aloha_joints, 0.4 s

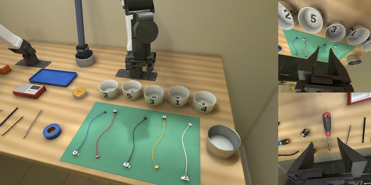R joints 0 31 68 86 90 2, 399 -297 113, -9 0 -100, 2 100 0, 75. L joints -24 -22 121 67 86 -18, 233 380 122, 24 4 -97, -10 99 2, 33. Camera 722 505 488, -72 -22 -66, -25 97 -5
[-0.419, -0.382, 2.106, 1.176, 1.509, -0.310, 0.43, 0.006, 0.535, 1.190, 1.510, 1.572, 0.028, 1.00]

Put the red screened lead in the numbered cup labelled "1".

[-0.062, -0.292, 2.147, 0.984, 1.595, 0.071, 0.43, 0.006, 0.535, 1.190, 1.510, 1.572, 0.028, 1.00]
